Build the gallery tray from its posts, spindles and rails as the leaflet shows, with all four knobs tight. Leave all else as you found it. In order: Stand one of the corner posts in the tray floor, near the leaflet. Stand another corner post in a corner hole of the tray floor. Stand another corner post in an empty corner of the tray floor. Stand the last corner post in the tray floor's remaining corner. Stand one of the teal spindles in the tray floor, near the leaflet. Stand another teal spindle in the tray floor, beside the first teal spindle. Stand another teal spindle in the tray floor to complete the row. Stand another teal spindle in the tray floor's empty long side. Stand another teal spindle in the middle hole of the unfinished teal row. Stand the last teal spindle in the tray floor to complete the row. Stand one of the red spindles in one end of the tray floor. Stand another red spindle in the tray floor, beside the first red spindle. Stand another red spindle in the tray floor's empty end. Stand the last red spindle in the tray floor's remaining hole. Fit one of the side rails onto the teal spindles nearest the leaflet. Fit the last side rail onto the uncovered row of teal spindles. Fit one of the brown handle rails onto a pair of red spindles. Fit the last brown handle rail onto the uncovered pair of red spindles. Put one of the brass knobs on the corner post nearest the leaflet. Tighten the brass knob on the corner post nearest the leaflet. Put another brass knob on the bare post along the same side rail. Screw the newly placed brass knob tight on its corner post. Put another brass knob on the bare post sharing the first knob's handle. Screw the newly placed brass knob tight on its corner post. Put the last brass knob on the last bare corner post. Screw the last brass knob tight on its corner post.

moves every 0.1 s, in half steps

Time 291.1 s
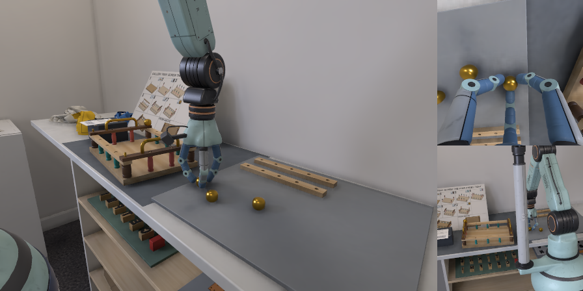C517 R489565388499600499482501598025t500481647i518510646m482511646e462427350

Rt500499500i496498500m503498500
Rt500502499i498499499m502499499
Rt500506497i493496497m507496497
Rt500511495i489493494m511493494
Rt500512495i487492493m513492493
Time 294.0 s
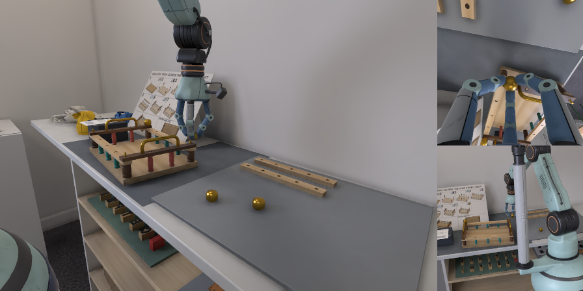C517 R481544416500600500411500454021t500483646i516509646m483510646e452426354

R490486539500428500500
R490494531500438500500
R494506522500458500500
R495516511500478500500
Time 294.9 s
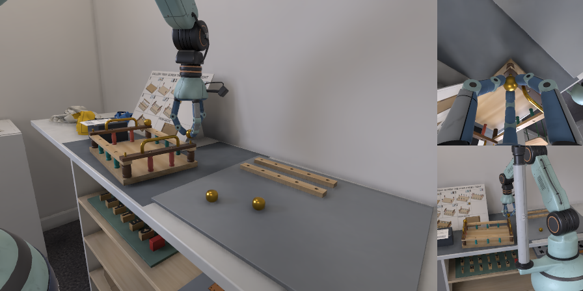C517 R479544424500600499443499418021t500483646i516509646m483510646e452429359

R502506501
R501512498
R501514498
R500514500
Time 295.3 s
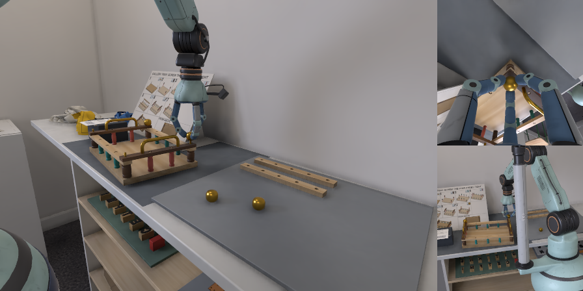C517 R479546423500600499443499418021t500483646i516509646m483510646e453430359

R500512500
R500510500
hold
hold
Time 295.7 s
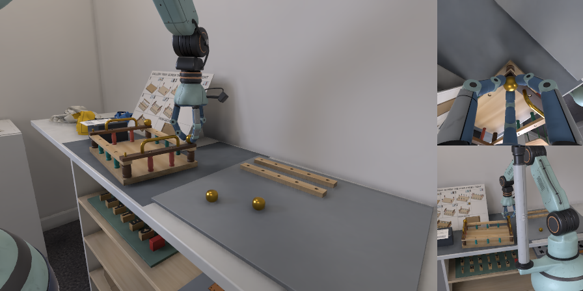C517 R479548423500600499443499418021t500483646i516510646m483510646e453431360

hold
hold
R502500501500506500500t500509496i489492494m511493494
R501500498500546500500t500508496m510493495
R501500498500588500500
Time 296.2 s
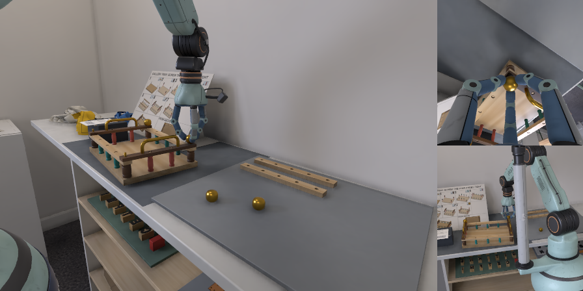C517 R479548423500600500426499433021t500483646i517509646m483510646e453430360

R501500498500606500500i489493494
R501500498502612501500t500508497
R501500498502610501500
R499500497499610502500
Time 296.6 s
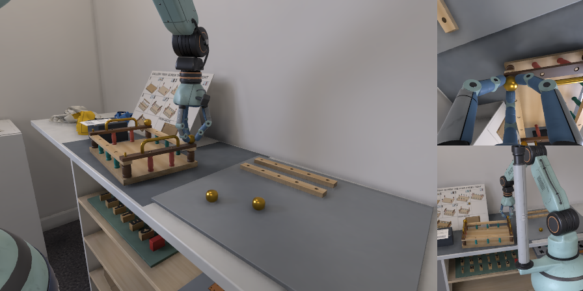C517 R479548423500600500400500510021t500483646i517509646m483510646e453430359

R499500497499610502500
R498500499499612502500i490494495m509493495
R498500499502612501500
R498500499502610501500
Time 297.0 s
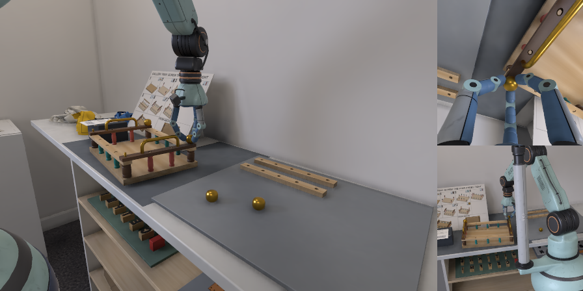C517 R479548423500600501433499574021t500483646i517509646m483510646e453430359

R498500499499610502500
R497500501499612502500
R497500501502612501500
R497500501502610501500
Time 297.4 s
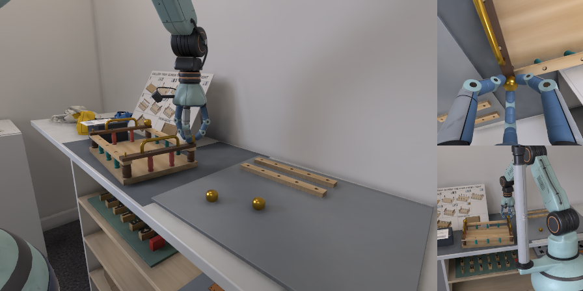C517 R479548423500600501520499598021t500483646i516509646m483510646e452430359

R499500502502610501500
R499500502500612500500
R499500502500612500500
R499500502502612501500
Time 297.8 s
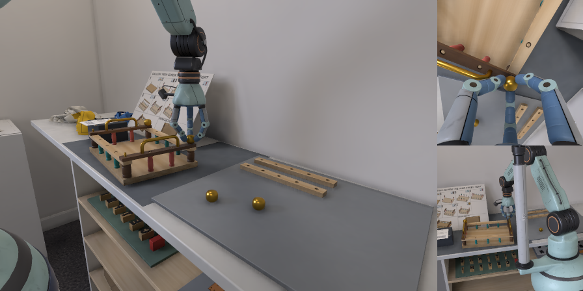C517 R478548423501600500587499550021t500483646i516509646m483510646e452430360

R499500502502610501500
R501500503502610501500
R501500503502612501500
R501500503500612500500
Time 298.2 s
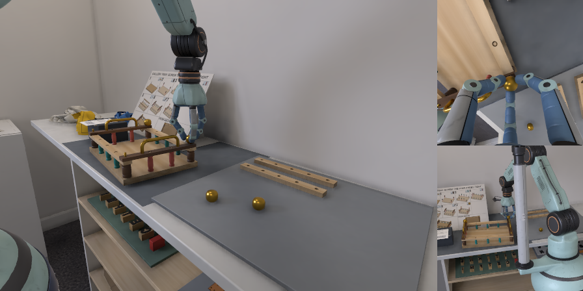C517 R479548424500600500595500469021t500483646i516509646m483510646e452430360

R501500503500610500500
R501500503502610501500
R503500502502610501500
R503500502500612500500
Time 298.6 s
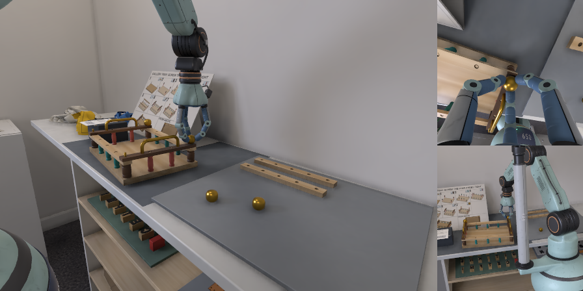C517 R479548424500600500550500414021t500483646i516509646m483510646e453431360

R502500501500610500500
R503500499500602500500
R502500501500564500500
R502500501500524500500
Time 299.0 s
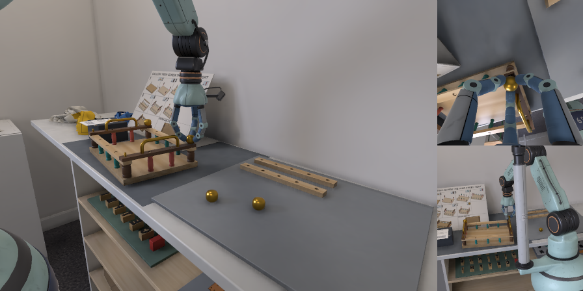C517 R479548424500600499484499401021t500483646i517509646m483510646e453431360

hold
Rt500507497i489494495m509492495
Rt500505497i492496496m507494496
R502498501t500502499i497498499m502498499
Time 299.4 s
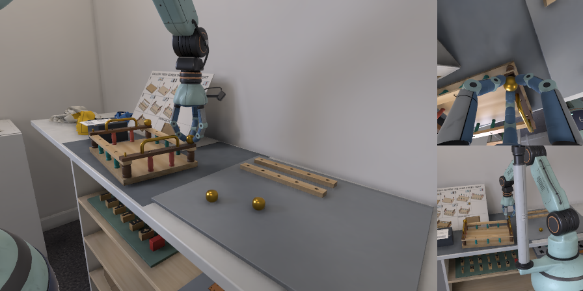C517 R479548424500600499482499402021t500483646i516510646m483510646e453431360

R502494501500490500500t500499500i501500500m499501500
R500490500500452500500t500497500i503501500m498502500
R500488500500412500500
R498492499500394500500
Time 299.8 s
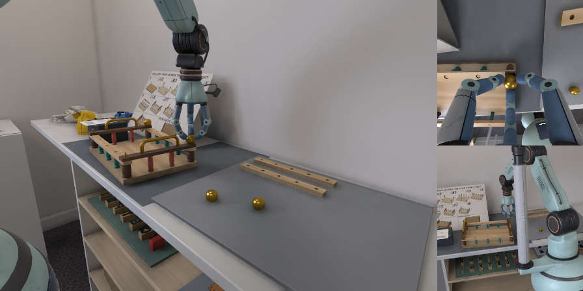C517 R479546424500600499516499401026t500480646i518510646m481512646e453430360

R498498499500390500500t500497500m500499500
R500500500501390498500i501501500m500499500
R500500500499388497500
R500500500498390499500
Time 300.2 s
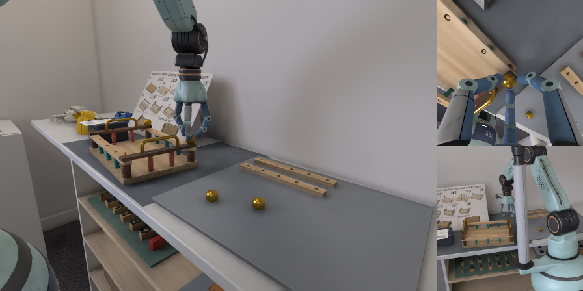C517 R479546424501600500584499446029t500477646i520511646m481511646e452429359

R500500500500390500500
R501500498500388500500
R501500498498390499500
R500500500498390499500
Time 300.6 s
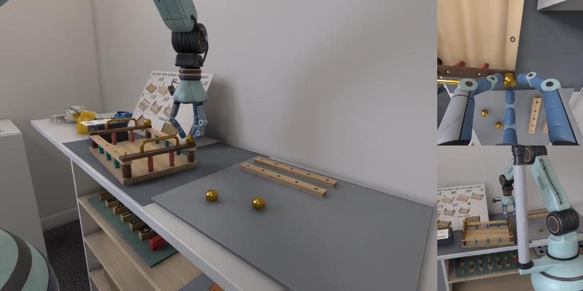C517 R479546423501600500596499527029t500477646i520511646m481511646e452429359

R500500500500390500500
R500500500500390500500
R500500500500388500500
R498500499500390500500
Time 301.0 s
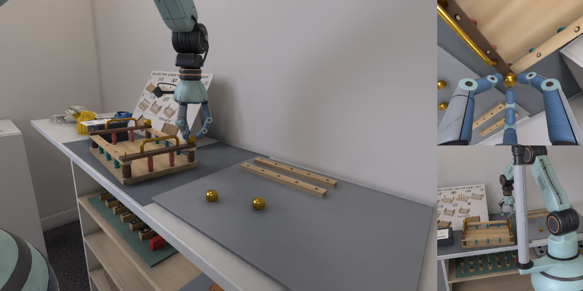C517 R479546424500600500535500594029t500477646i520511646m481511646e452429359

R498500499500390500500
R500500500499390497500
R500500500499390497500
R500500500500390500500
